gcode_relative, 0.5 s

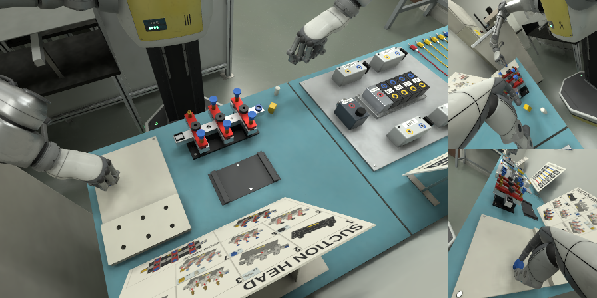R 576 -253 38, 0 0 -100, 33 94 0, 8, tips 16 34 133, 17 67 135, 7 48 72, -11 45 63. L 393 353 152, 0 0 -100, -18 98 0, 28, tips 15 -20 122, 16 -82 123, 7 -47 80, -11 -43 71. Base. Camera 911 -21 642, -50 13 -86, 25 97 0

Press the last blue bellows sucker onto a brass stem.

T1 G91 G1 X-35.5 Y71.8 Z42.9 A0.0 B0.0 C0.0 S0.0
T1 M100 (thumb) 0.3 0.3 0.2
T1 M100 (index) -0.3 0.3 0.4
T1 M100 (middle) 0.1 0.6 -3.7
T1 M100 (ring) 0.0 1.0 -2.3
T2 G91 G1 X0.0 Y0.0 Z0.0 A0.0 B0.0 C0.0 S28.2
